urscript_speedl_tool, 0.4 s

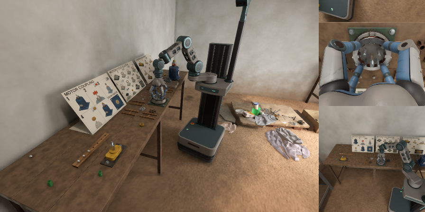R -10 547 1184, 0 100 0, -90 0 -44, 85, tips 0 -52 157, 52 0 157, 0 52 158, -52 0 158. Base. Camera 617, 0 49 87, 100 1 0

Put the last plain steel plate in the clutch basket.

speedl(in_tool([0.000, 0.000, 0.018, 0.00, 0.00, 0.00]), a=5)
rq_move(144)
set_thumb([0.000, 0.000, 0.000])
set_index([0.000, 0.000, 0.000])
set_middle([0.000, 0.000, 0.000])
set_ring([0.000, 0.000, 0.000])
set_base([0.000, 0.000, 0.000])
